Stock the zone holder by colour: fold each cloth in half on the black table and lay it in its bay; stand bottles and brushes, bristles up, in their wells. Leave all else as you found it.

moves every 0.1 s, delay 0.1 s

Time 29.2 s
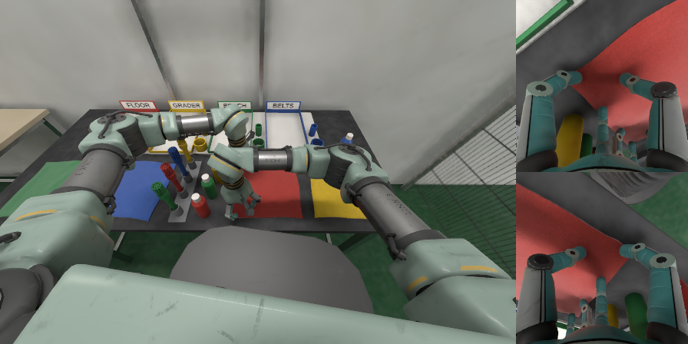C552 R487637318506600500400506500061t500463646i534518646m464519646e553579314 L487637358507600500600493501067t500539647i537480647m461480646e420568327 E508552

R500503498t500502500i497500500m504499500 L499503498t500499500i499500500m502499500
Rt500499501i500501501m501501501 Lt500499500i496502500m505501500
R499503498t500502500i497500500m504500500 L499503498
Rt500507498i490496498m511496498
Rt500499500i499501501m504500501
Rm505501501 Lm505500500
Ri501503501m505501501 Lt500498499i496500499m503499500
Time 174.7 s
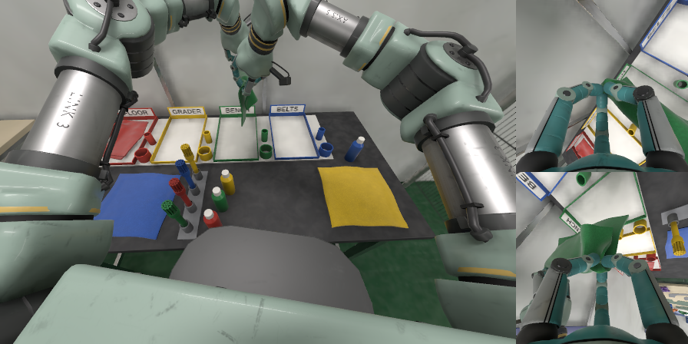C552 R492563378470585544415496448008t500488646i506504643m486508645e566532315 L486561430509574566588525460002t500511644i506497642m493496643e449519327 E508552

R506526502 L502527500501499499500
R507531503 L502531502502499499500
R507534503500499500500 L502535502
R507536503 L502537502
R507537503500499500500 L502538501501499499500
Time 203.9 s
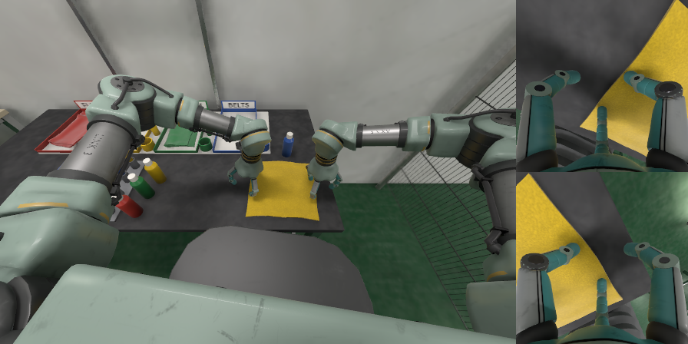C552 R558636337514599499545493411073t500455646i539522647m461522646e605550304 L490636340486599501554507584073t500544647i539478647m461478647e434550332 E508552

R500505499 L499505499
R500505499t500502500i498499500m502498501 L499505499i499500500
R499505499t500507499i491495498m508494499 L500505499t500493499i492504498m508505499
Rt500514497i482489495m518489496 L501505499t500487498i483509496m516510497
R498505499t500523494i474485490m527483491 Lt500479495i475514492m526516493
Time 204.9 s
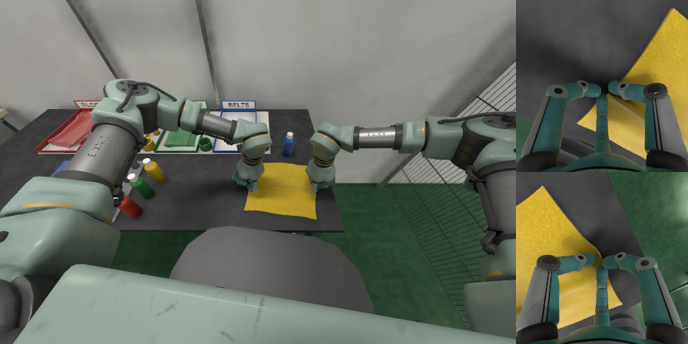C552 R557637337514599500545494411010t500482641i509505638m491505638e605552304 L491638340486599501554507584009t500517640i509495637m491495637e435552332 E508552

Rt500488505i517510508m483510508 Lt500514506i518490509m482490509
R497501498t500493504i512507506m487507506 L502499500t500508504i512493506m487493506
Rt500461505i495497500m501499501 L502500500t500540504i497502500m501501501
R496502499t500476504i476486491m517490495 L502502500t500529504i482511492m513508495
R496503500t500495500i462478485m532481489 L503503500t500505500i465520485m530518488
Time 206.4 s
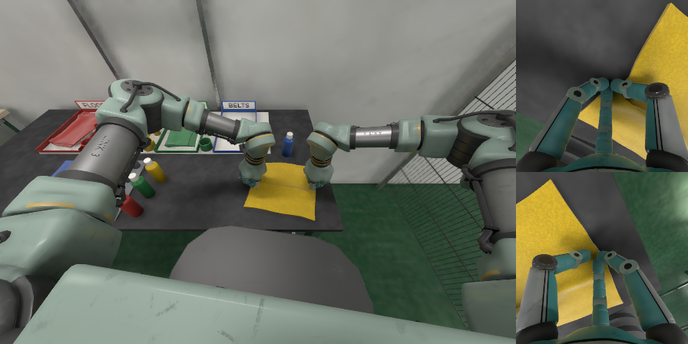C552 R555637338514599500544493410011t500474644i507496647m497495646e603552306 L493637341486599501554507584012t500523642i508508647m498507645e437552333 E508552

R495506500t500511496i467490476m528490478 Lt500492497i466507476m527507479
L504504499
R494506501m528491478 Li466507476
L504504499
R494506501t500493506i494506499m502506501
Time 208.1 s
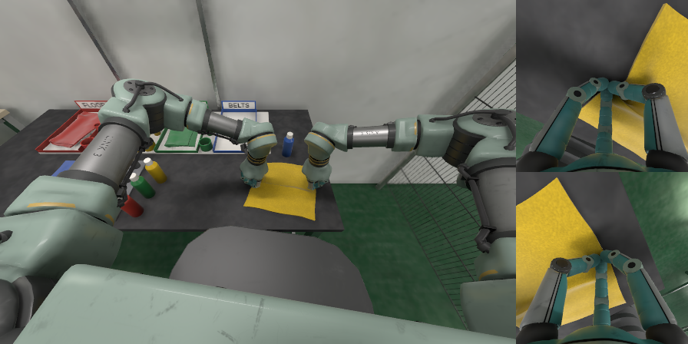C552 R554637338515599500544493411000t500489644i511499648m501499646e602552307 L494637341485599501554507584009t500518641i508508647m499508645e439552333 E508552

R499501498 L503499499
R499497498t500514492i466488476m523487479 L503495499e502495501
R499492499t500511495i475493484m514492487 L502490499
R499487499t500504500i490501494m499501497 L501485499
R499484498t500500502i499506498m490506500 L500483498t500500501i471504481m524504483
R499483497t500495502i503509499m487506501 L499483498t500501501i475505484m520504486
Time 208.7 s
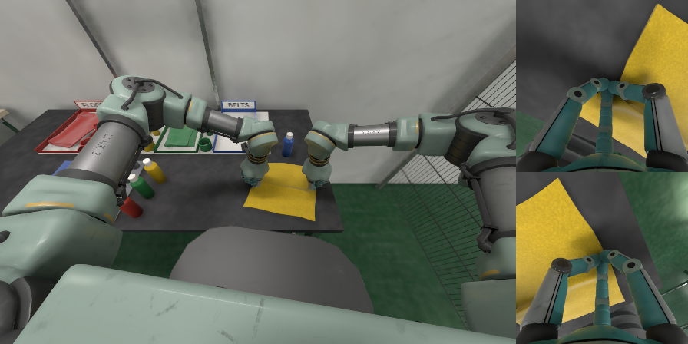C552 R553635337514599499545493411000t500490645i510499647m499503645e602550305 L495635340486599501554507584010t500519641i507508647m498508645e438549332 E508552

R499485498i504506499 L499485499t500499502i483500490m512500492
R500487498t500495501i505505500m493503501 L500488500t500500503i500491497m495490499
R500489498t500495500i505504500m494503500 L501489500t500499504i510485500m486485501
R501489497t500495500i505504500m495503500 L501489501t500501503i512487500m486486501
R501489497t500493500i506504500m494504500 L502489501t500503502i512488502m487488502
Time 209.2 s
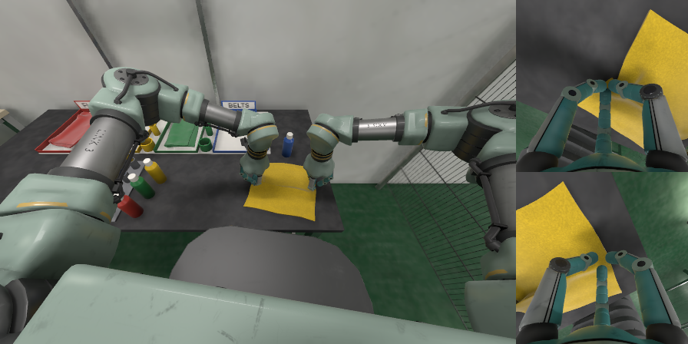C552 R553630337514599499545493411018t500483646i515508646m486508646e603546305 L495630340486599501554507584011t500519645i511498645m490498645e438546332 E508552

R501489496 L502490501i507492501m493493501
R501490495t500493500i506504500m493504500 L503490501t500507501i507493501m493494501
R501491495 L503491502t500505500i504496500m496497500
R501491495t500492500i507504500m493504500 L503491502t500508500i507496500m493496500
R501492496t500495500 L503492502t500504500i504498500m496498500
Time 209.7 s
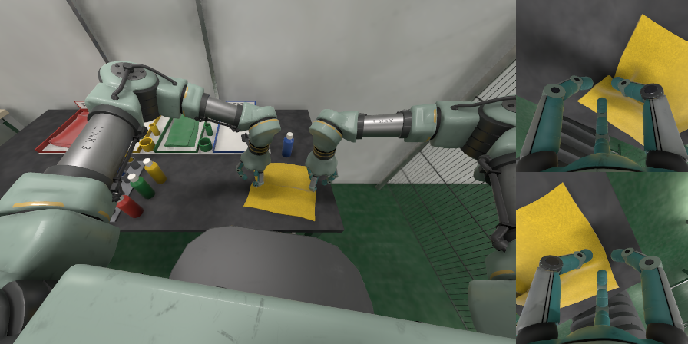C552 R554626336514599499545493411036t500474646i522513646m477513646e604544304 L496626341486599501554507584036t500526647i522487647m478487647e439543332 E508552

R501493496t500492500i507504500m493504500 L502493502t500508500i507496500m493496500
R501494496t500495500 L502494502t500504500i504498500m496497500
R500495496t500492500i507504500m493504500 L502495502t500508500i508495500m492495500
R500496497
L501497500m496498500
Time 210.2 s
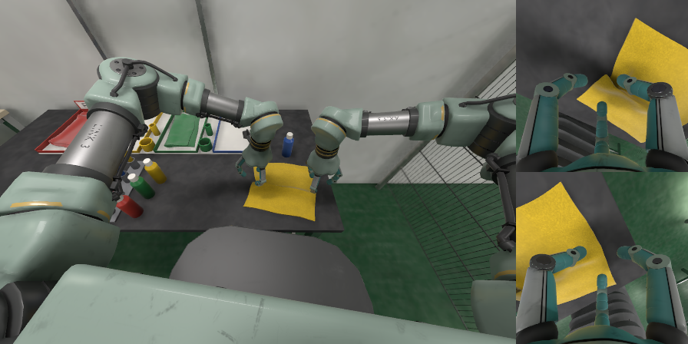C552 R554624335514599499545493411057t500463647i531518646m469518646e605543303 L497624342486599501554507584056t500536647i531482647m469482647e440542332 E508552

R500498498t500499500
hold
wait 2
R499501499500501500500 L499501499500501499500t500498500i498501500m502501500
R499502499500502501500 L499503499500502499500t500494498i493504498m507504498
R499504499500503501500 L499505500500503499500t500497500i497502500m503502500
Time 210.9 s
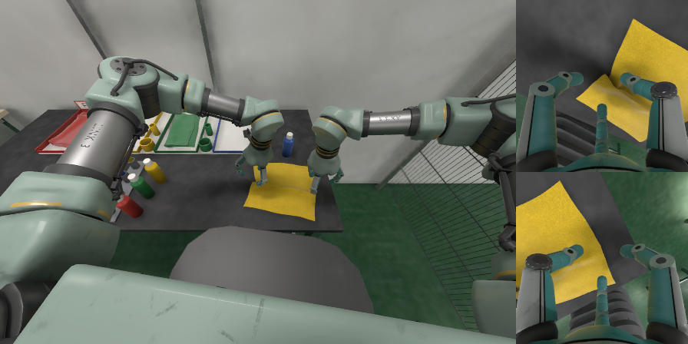C552 R554624334514599499544493411062t500461646i534520646m466520646e605543303 L498624343486599501555507583061t500538647i534481647m467481647e440542332 E508552

R500505499500503501500 L499505500500503499500t500494499i494504499m506503499
R500507499501503501500 L499506500500503499500t500489497i487508496m513507496
R500507500501503501500 L499507500500503499500t500498500i497502500m503502500
R500508500501503501500 L499508500500503499500t500493499i491505498m509505498
R500508500500504501500 L499509500500503498500t500501501i501499501m498499501
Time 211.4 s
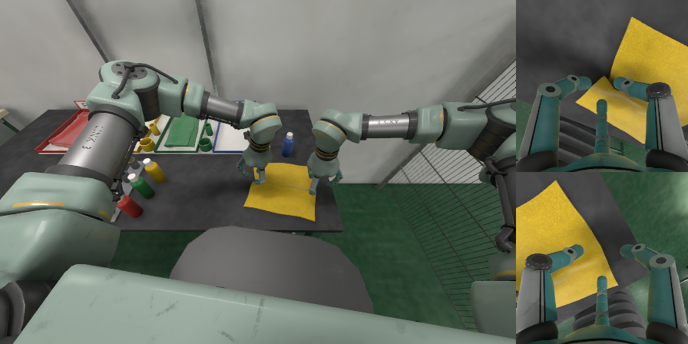C552 R554627334512599499541494409062t500461646i534520646m466520646e606545303 L498627343488599501558506581038t500529645i523487645m478487645e439544332 E508552

R500509499500504501500 L499509500500503498500t500495499i495503499m505503499
R500509499500503501500 L499509500t500503501i505497502m495497502
R500509499500502501500 L500509499500502499500
R500509499 L499510499i505497502
R499510499 L499511499
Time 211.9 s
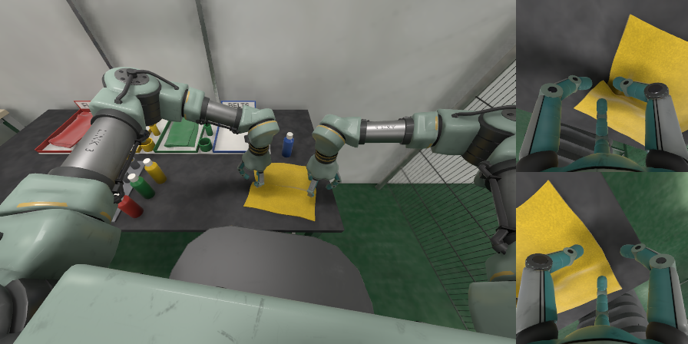C552 R554631334511599498537495407062t500461646i534520646m466520646e606549303 L498631343490599501561505579041t500529646i525486646m476486646e438547332 E508552

R499511499 L499511499
R499511499 L500511499
R500511499 L500511499
R500509498 L500509499
R500507499t500502500i498499500m502499500 L500507498t500501500i499500500
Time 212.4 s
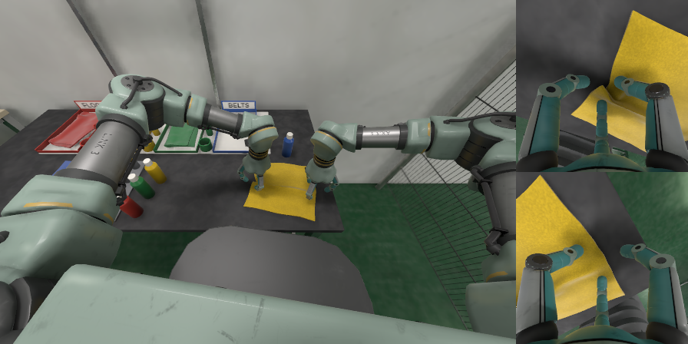C552 R554635334511599498537494407062t500461646i534520646m466520646e606552303 L498636343490599501562505579043t500529646i526485647m475485646e439551332 E508552

R499504499t500506499i493496499m507496499 L500504498t500495499i492505497m507504498
R498503499t500513496i484490495m516490495 Lt500488496i483510493m515509494
Rt500521493i475486490m526484490 L500502499t500481492i476514487m524514488
R499502500t500521493i476486489m527484488 Lt500480492i479512488m522513488
Rt500515496i485491494m518490493 L501500500t500488496i488507494m514508493
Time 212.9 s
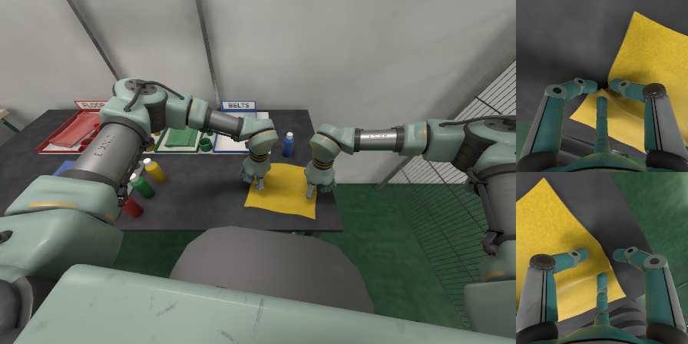C552 R554637335510599498537495407023t500477642i515509640m484509641e605553304 L498638343490599501561505579009t500515641i509496639m490495640e439552333 E508552

R498499499t500506500i495497500m507497499 Lt500495499i492503497m509504497
Rt500499502i502502503m501501502 L501498498t500496500i493502499m507503499
R498499499t500493504i509506506m493506505 Lt500498500i495500499m505502500
R498500499t500489505i514509507m487508506 L501499499t500499500i497499500m503500500
R498500499t500492505i510507506m488507506 L501500499t500499501i498499501m502500501
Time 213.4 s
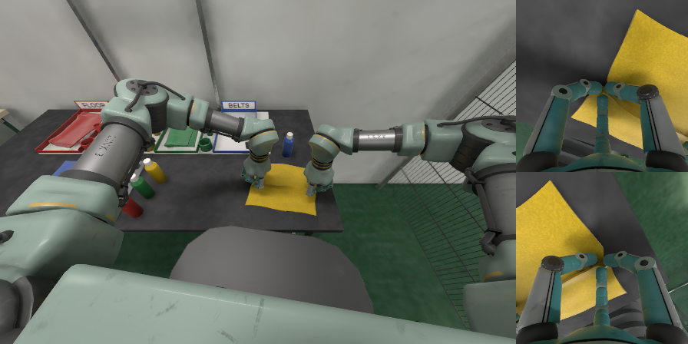C552 R553637335511599498537495407018t500481643i514507642m487508642e605553304 L498637343490599501561505579008t500514643i510497642m490495642e440552333 E508552

R497500499t500492504i506504503m490506505 L501500499t500500501i500498501m500499501
Rt500496502i500501500m494503503 L501500499t500499501i498499500m501500501
R496501500t500501500i494497498m501499500 L501500499t500497499i495501498m504503499
Rt500506498i488493495m507495497 Lt500496499i493502497m506504498
R496501499t500512495i482489490m515490492 L501500498t500493497i490505495m510506495
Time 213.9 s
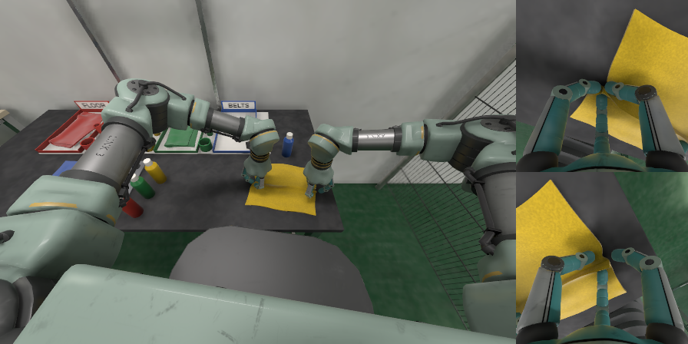C552 R553637335511599498536495407025t500480645i519511646m483511645e604553305 L499638343490599501561505579008t500513644i510495643m490494643e440552333 E508552

R497501499t500517492i478487486m521486487 L501500498t500491496i487506493m512507493
R498500499t500515493i483490490 Lt500488494i484508490m515509490
R498500499m515490491 L501500498t500487493i482508488m517511489
Rt500512494m515490491 L501500498t500486492i481508487m519511487
R498500499t500513494i486494492m516490490 L501500498t500486492
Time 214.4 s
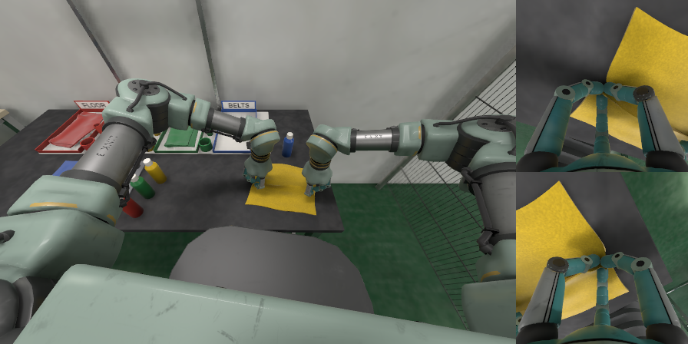C552 R552637335511599498537495407005t500488642i507502640m491506642e604553305 L499638343490599501562505579003t500511643i507501642m491494642e441552333 E508552

R498500499 L501500499m519512487
R497500499t500513493m517489489 L501500499t500486492
Rt500513493i485493491
R497500499t500514493 L502500498
Rm517488488
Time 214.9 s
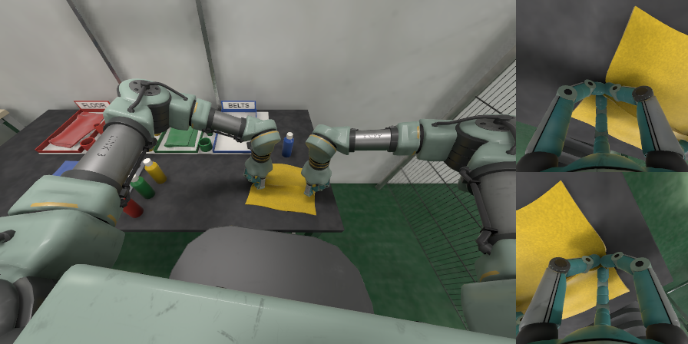C552 R551637335511599498536495407004t500489643i507502641m491507642e603553305 L499638343490599501561505579002t500510643i506502641m492494642e441552333 E508552

R497500500i484493490m518488488
R497501499t500514492
R496501499 L502500499
Rt500514492i483493489m518487487
hold
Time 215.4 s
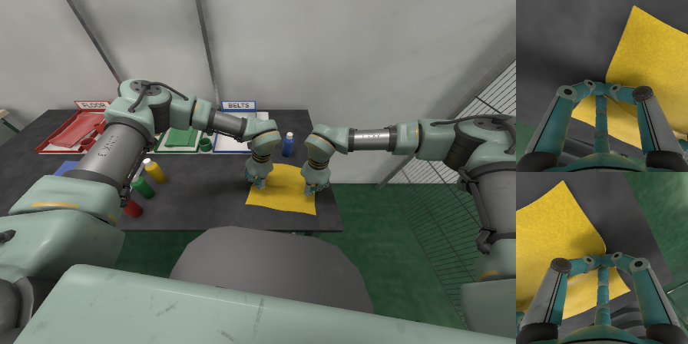C552 R551637335511599498536495407004t500490643i507502641m492508643e603554305 L500638343490599501561505579002t500510643i506502641m492494642e442552333 E508552

Lm519513487
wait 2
R498498499 L500498499
R498495499 L500495499
R499491499 L500490499
R499487499m519487487 L499486499
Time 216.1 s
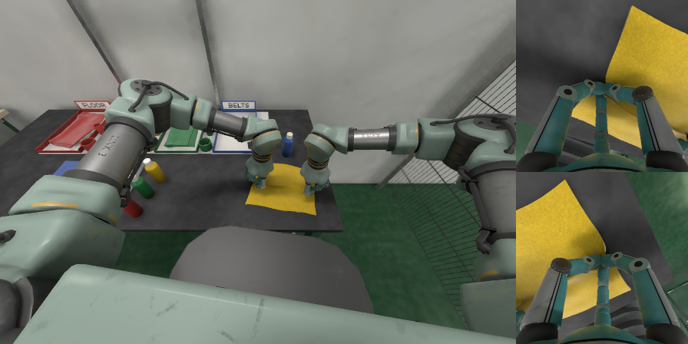C552 R550637335511599498537494407003t500490643i507502641m491507643e603553305 L500637343490599501561505579002t500510643i506502641m492494643e441551333 E508552

R500483499i483493489 L499483498
R500481498t500514492 L499481498
R500479499 L499480499
R500479499 L499479500
R500477499500501500500m519486486 L499477500500501500500
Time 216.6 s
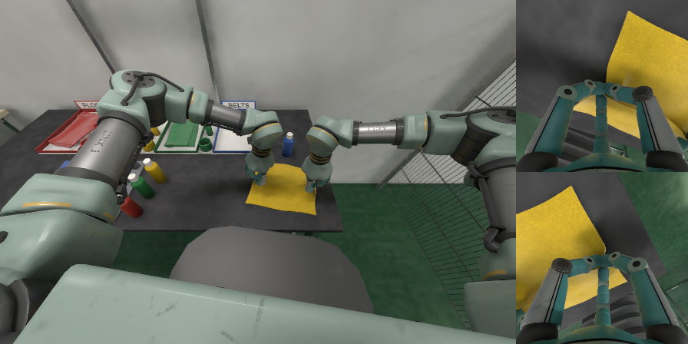C552 R551630335510599498537495407002t500491644i506499641m492508643e603548305 L500630343490599501562505579002t500510644i506502641m492494643e440547333 E508552

R500474498500502500500t500515491 L499475500500502500500
R499470496500503500500 L499470502500503500500
R498466494500505500500 L499467503500505500500
R497465493500506500500 L499464504500506500500
R496464492500508500500 L499464505500508500500
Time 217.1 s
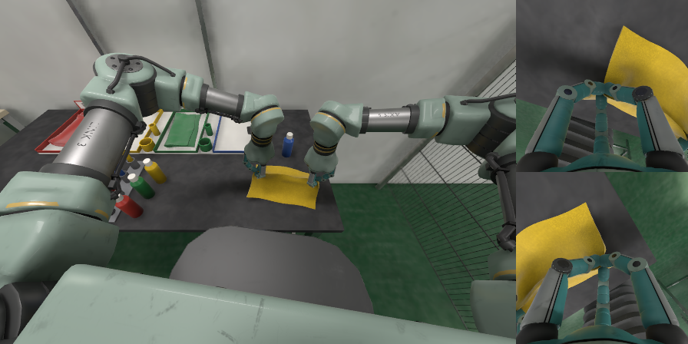C552 R550618334510599498532495405002t500491644i506499641m492508643e605541303 L500618344490599502565505576002t500510644i506502641m492494643e439539332 E508552

R496466491500508500500 L500465506500509500500
R495468491500509500500 L500468507500509500500
R495474490500510500500 L500474507500510500500
R495480490500510500500 L500480507500510500500
R494487490500511500500 L500487508500511500500
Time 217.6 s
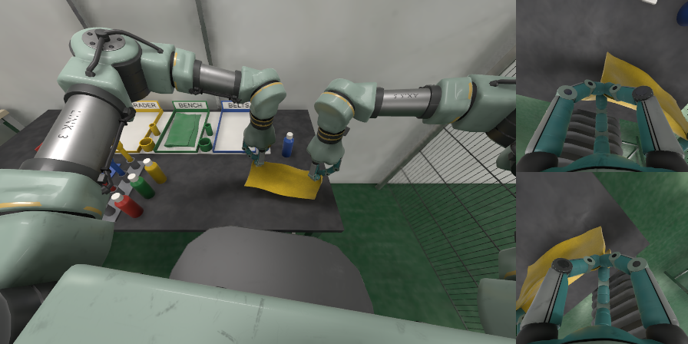C552 R549607330510599497520495402002t500491644i506499641m492508643e605535302 L500607347490599503574505567002t500510644i506502641m492494643e439530330 E508552

R493491490500511500500 L500492508500511500500
R492494490500512500500 L500495509500512500500m520512487
R490496489499513500500 L501495510501513500500
R489497488499515500500 L501496511501515500500
R487497487500516500500 L502496511501516500500
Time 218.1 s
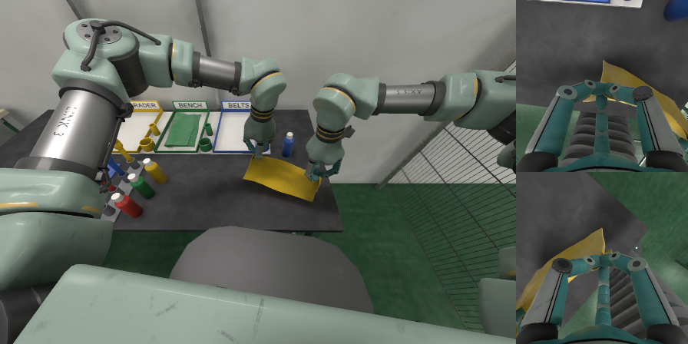C552 R545605327509599495503495400002t500491644i507499641m493508643e604535303 L500605351491599505585505553002t500510644i506502641m491495643e440528330 E508552

R485496486500517500500 L502497511500517500500
R484496486500518500500 L502497512500518500500
R482497487500519500500 L502497512500519500500
R481497487500519500500 L503497512500519500500
R480498487500520500500m518485486 L504497512501520500500i483505489
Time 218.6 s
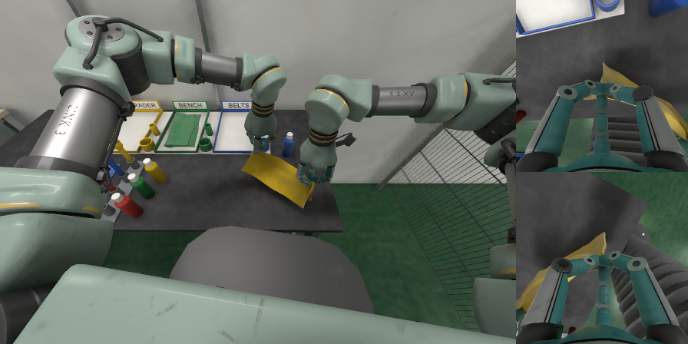C552 R539604322508599493478495403002t500491644i507498641m493508643e601537305 L501604357492599507595505530002t500510644i506502641m491495643e441528330 E508552

R478497487500520500500 L505497512501520500500
R478497488500520500500i483496489 L506497511501520500500
R477497489500520500500 L507497510500520500500
R477498490500520500500 L507497509500520500500t500485491i483505489
R476498491500520500500 L507497508500520500500
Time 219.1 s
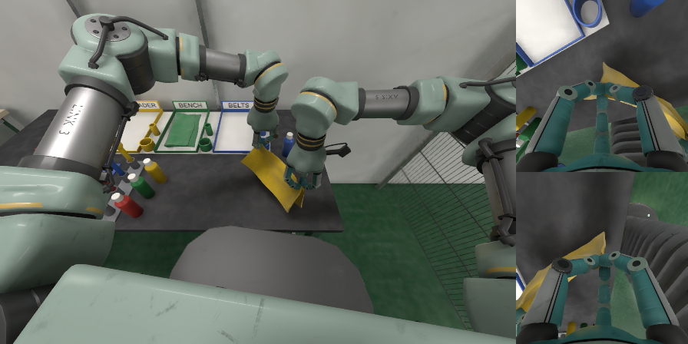C552 R530603317506599491452495412002t500491644i507498641m494508643e596540308 L504603362495599509600505503002t500510644i506502641m491495643e444527330 E508552

R476498492500520500500 L507498507500520500500
R476498493500519500500 L507498506500519500500
R477498494500519500500 L508498504500519500500
R477498495500518501500 L508498503501518500500
R479498496500517501500 L507498503501517500500
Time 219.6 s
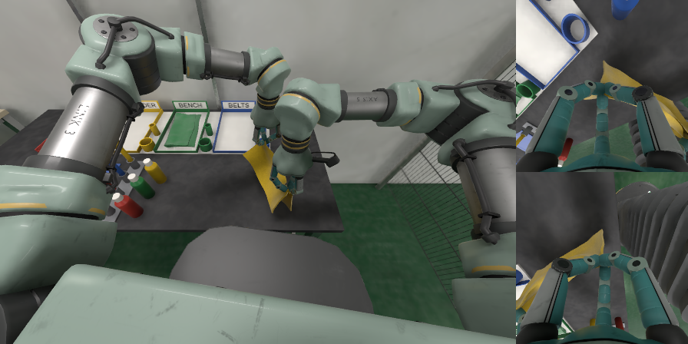C552 R521603315503599490430495429002t500491644i507498641m495509643e588543312 L507603364497599510597505476002t500510644i506501641m491495643e446527330 E508552

R480498496500515501500 L507498502500516500500
R481498497500514500500 L506498501500514500500m521511486
R483499497500513500500 L506498500500513500500
R485499498500512500500 L505498500500511500500
R487499499500510500500 L504499500500510500500
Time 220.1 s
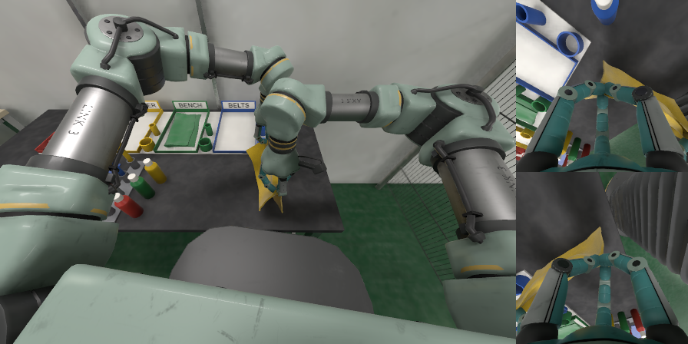C552 R514603314501599490418495444002t500491644i507498640m495509643e583546314 L510603365499599510590505457002t500510644i505501641m490496643e448528330 E508552

R491498499 L503499499
hold
hold
hold
hold
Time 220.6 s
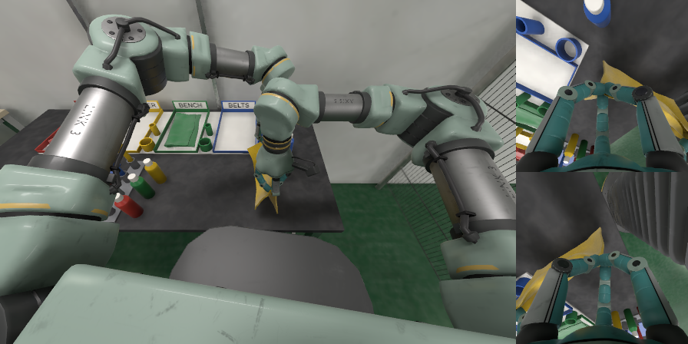C552 R511602314500599489415495448002t500491644i507498640m495509643e581546315 L511603365500599510588505452002t500510644i505501641m490496643e449528330 E508552

hold
R483499498 L483498499
R466499498 L466499499
R449499498 L448499499
R440499499 L439499498
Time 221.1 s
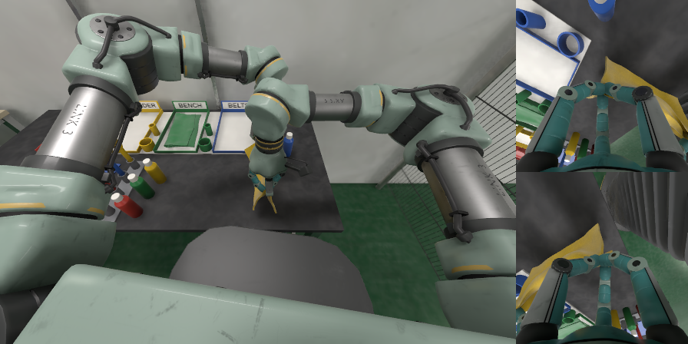C552 R503602314500599489415495448002t500491644i507498640m495509643e572546316 L502603365499599510588506452002t500510644i505501641m490496643e440527329 E508552

R435499498 L435498498
R434500498 L434498498
R435499498 L435499498
R437499498 L437499498
R440499498 L441499498
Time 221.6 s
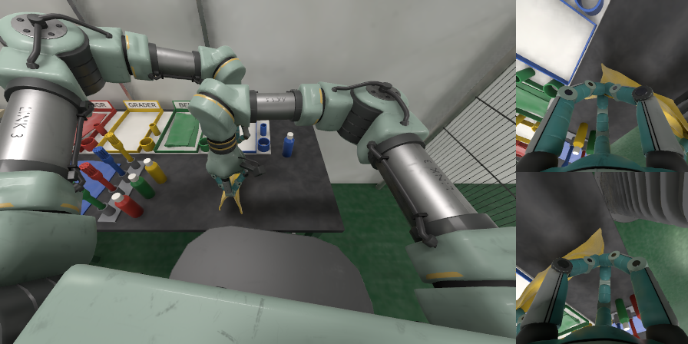C552 R478603314501599489415495448002t500491644i507498640m495509643e547546318 L477603365500599511588505452002t500510644i505501641m490496643e418526324 E508552

R445500498 L445500498
R452500498 L451500498
R459500498 L459500498
R469499498 L469499498
R479500498 L479500498
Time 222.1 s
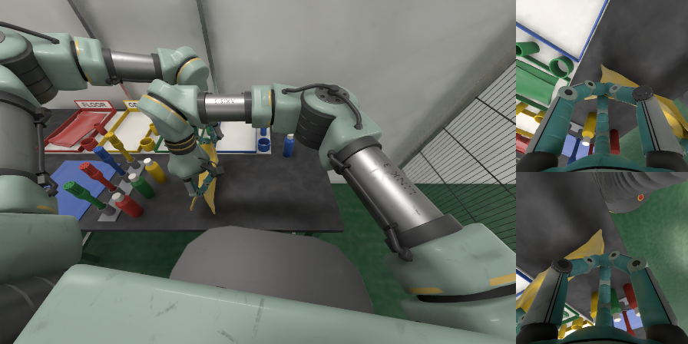C552 R458603313501599489415495448002t500491644i507498640m495509643e528545313 L458603365500599511588505452002t500510644i505501641m490496643e404527317 E508552

R491502499 L490502498
R499505499 L499505498
R506509499 L506509499
R510513499 L510512499
R513514499 L512513499
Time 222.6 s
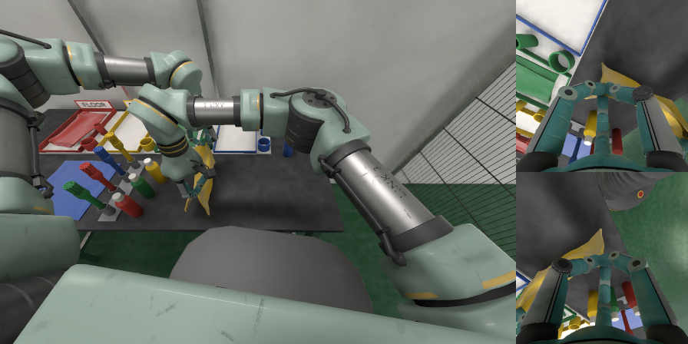C552 R457606313500599489415495448002t500491644i507498640m495509643e527547313 L456606365500599510588505452002t500510644i505501641m490496643e403529317 E508552

R514513499 L514513499
R515511498 L515511499
R516509498 L516509499
R517507498 L517506498
R518505498 L518505498
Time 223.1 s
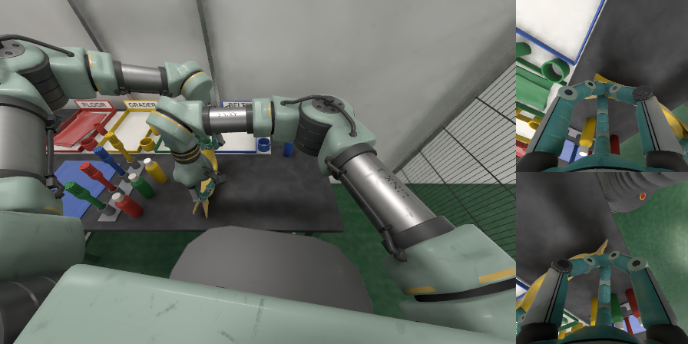C552 R462611313500599490415495448002t500491644i507498640m495509643e533551315 L462611365499599510588505452002t500510644i505501641m490496643e407531320 E508552

R519504499 L520504499
R520504499 L520504499
R521505499 L521505499
R521506499 L520506499
R521507499 L520507499
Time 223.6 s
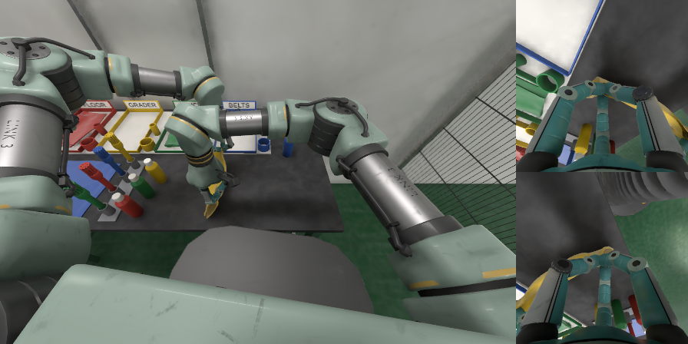C552 R470613313500599490415495448002t500491644i507498640m495509643e540553317 L469614365499599510588505452002t500510644i505501641m490496643e413533323 E508552

R521509499 L520508499
R521510499 L521510499
R521512499 L521512499
R521513499 L521513499
R521514499 L521513499
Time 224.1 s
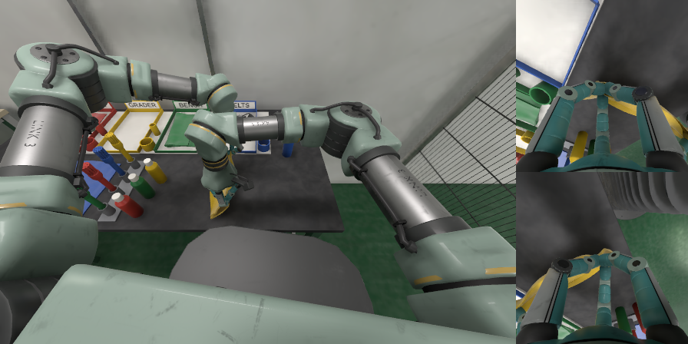C552 R477617314500599490415495448002t500491644i507498640m495509643e546555318 L476618365499599510588505452002t500510644i505501641m490496643e418535326 E508552

R520514499 L520514498
R519514499 L519514499
R517515499 L518514499
R517515498 L517515499
R516516498 L516515499
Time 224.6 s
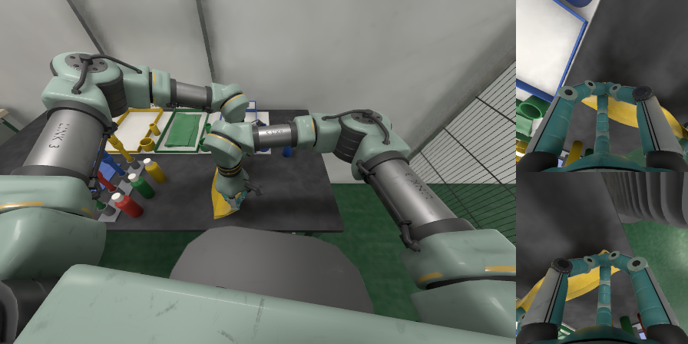C552 R485624314500599489415495448002t500491644i507498640m495509643e555560318 L484625365499599510588505452002t500510644i505501641m490496643e426540329 E508552

R516516499 L515516498
R515516499 L515516498
R515516499 L515516498
R513515498 L513515499
R512514499 L512513499
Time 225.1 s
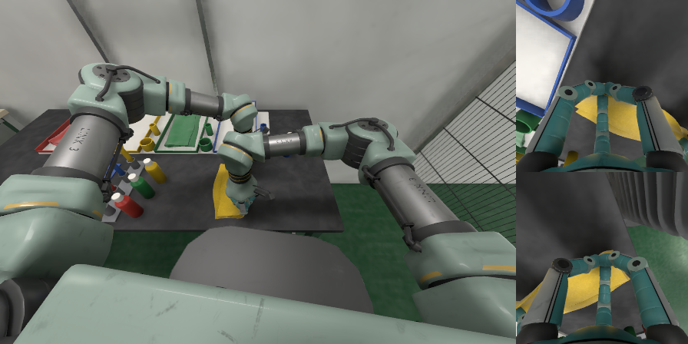C552 R491631314500599489415495448002t500491644i507498640m495509643e560564317 L490632365500599510588505452002t500510644i505501641m490496643e432545331 E508552

R510511499 L509511499
R508509499 L507509499
L505505499
R503502499
R501500499
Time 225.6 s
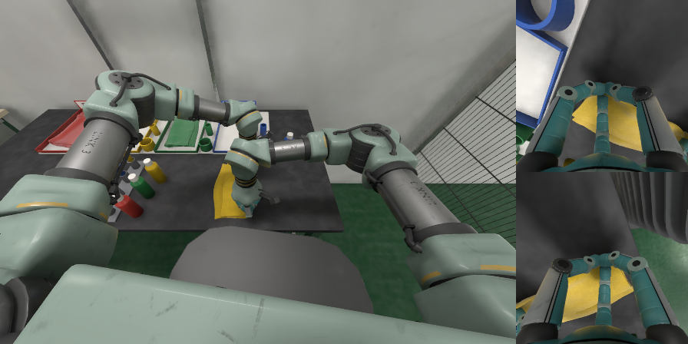C552 R493635314500599489415495448002t500491644i507498640m495509643e563567316 L493635365500599510588505452002t500510644i505501641m490496643e435548332 E508552

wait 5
R502499499 L501499498
L502498498
hold
hold
hold
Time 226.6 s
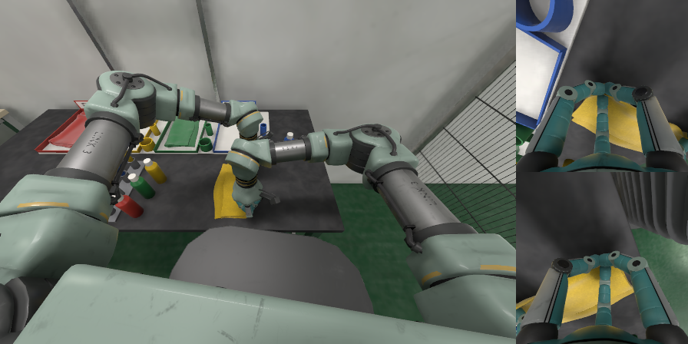C552 R494635314500599489415495448002t500491644i507498640m495509643e563567316 L493635365500599510588505452002t500510644i505501641m490496643e435548332 E508552

hold
R502498499 L501499499
R503498498t500513492i484497491m514486488 L502499500t500486492i485504490m520510487
R504498498t500511494i487499494m511487491 L504498500t500489494i487503493m517509490
R504498497t500510495i490498495m510488492 L505498500t500490495i489503494m516508491
R505497497t500506497i494500498m505491495 L505497500t500494497i493500497m511505495
R504497497t500497501i504506503m496496500 L504497501t500502500i504494502m501499500
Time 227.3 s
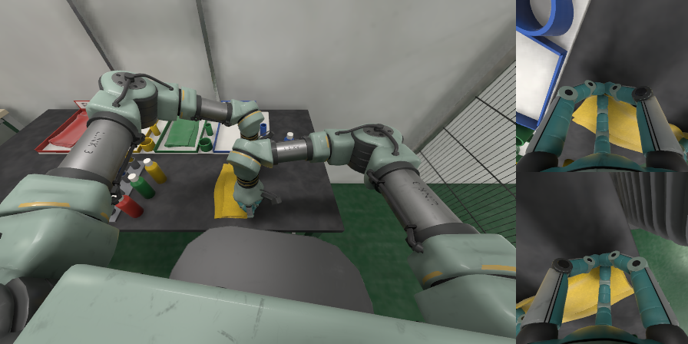C552 R495635313500599489415495448003t500490644i507497641m495509643e564567316 L494635366500599510588505452002t500511644i506501642m490495644e436548332 E508552

R504497497t500490502i511510505m488501503 L503496501t500509502i512490505m493495503
R503496497t500491502i510512506 L503496501i511490505
R502495497t500490502i511512505m487504503 L502495500t500511502i513489504m489494502
R501493498t500495501i505506502m494503501 L501493500t500505501i506495501m495497501
R501491498t500494500i505504500m495503500 L500490500t500506500i505496500m495497500
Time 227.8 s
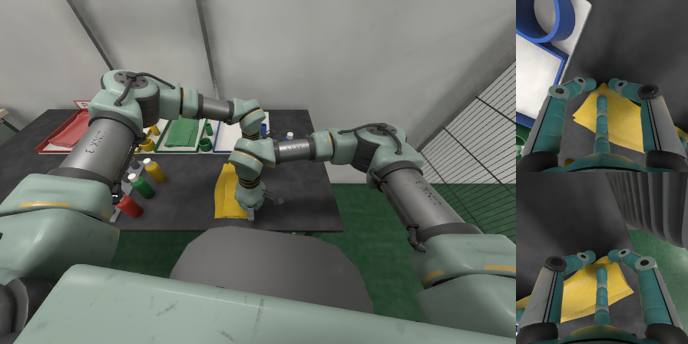C552 R496634313500599490415495448029t500478647i519511647m481511647e565566316 L495634366500599510588505452029t500523647i520489647m481489647e437547332 E508552

R501489497t500497500i502501499m498502500 L500488500t500503500
R501487497t500495500i504502499m496503500 L500487500t500504500i504498500m496498500
R500487497i503502500 L501486500t500503500
R500487498t500495500i505503500m495502500 L501487499t500504500i504498500m495497500
R500489498i503502500 L501489499
